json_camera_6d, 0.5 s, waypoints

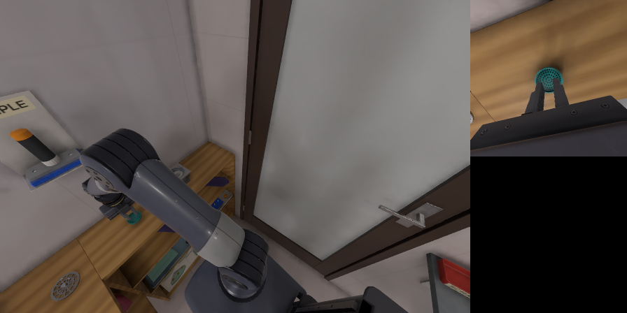R -451 252 680, 0 71 70, 60 -56 57, 19. Base. Camera 700, 0 -72 -70
{"arm": {"position": [-0.451, 0.252, 0.680], "rotation": [-0.802, -0.417, 0.428, 0.598, -0.562, 0.572], "gripper": 0.019}, "base": [0.000, 0.000, 0.000]}

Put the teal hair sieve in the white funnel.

{"arm": {"position": [-0.450, 0.266, 0.693], "rotation": [-0.802, -0.421, 0.424, 0.598, -0.559, 0.575], "gripper": 0.029}, "base": [0.000, 0.000, 0.000]}
